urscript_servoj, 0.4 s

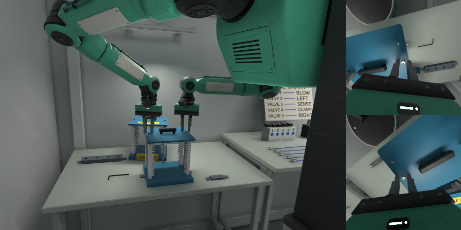R joints 53 11 -80 90 54 -91 106, 506 48 226, 1 0 -100, 51 86 1, 20. L joints 81 42 -115 102 74 -62 -145, 532 221 226, 1 0 -100, 51 86 1, 20. Torso joints 893. Base. Camera -314 464 499, 90 -38 -22, -38 -92 3
servoj([0.9321, 0.1931, -1.4018, 1.5708, 0.9344, -1.5877, 1.8513]) # right
rq_move(209) # right
servoj([1.4116, 0.7387, -2.0024, 1.7874, 1.2993, -1.0753, -2.5352]) # left
rq_move(209) # left
set_torso([0.893])
set_base([0.000, 0.000, 0.0000])

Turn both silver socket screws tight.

servoj([1.0483, 0.2037, -1.5484, 1.5714, 1.0439, -1.4862, 1.0037]) # right
servoj([1.3459, 0.7531, -1.9141, 1.7820, 1.2730, -1.1325, -1.6390]) # left
set_base([0.000, 0.000, -0.0001])
